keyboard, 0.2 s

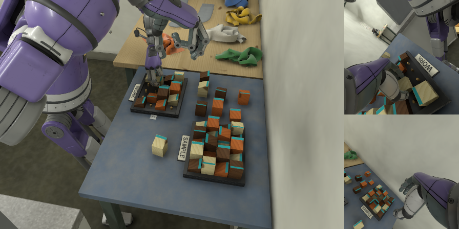R 11 320 505, 1 100 0, 100 -1 5, 51, tips 15 14 124, 24 80 126, 6 80 125, -10 40 66. L -65 680 872, 24 97 -5, 20 0 98, 33, tips 16 -23 124, 23 -71 126, 7 -71 126, -10 -43 56. Base. Camera 730, -1 71 70, 100 1 0

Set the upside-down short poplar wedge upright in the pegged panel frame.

R> x1 L> f4 x15
